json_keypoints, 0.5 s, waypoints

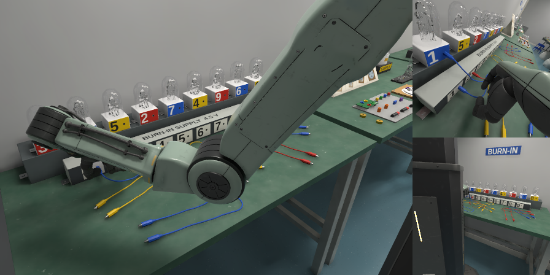R 647 -63 59, 26 -10 -96, -37 -93 -1, 12, tips 22 34 129, 23 78 130, 8 53 90, -13 48 80. Base. Camera 136 427 554, 34 -79 -51, -92 -39 0
{"arm": {"points": [615.9, -51.1, 174.8, 652.7, -47.7, 59.5, 641.1, -77.4, 59.4], "thumb": [22.3, 34.3, 128.9], "index": [23.2, 78.1, 130.5], "middle": [8.2, 52.6, 89.9], "ring": [-13.5, 48.4, 79.9]}, "base": [0.0, 0.0, 0.000]}

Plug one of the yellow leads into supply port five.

{"arm": {"points": [575.8, -64.1, 181.2, 606.6, -38.4, 66.9, 615.3, -69.5, 66.9], "thumb": [22.2, 34.0, 129.0], "index": [23.0, 77.9, 130.5], "middle": [8.2, 52.6, 90.1], "ring": [-13.5, 48.3, 79.5]}, "base": [0.3, 0.0, 0.000]}
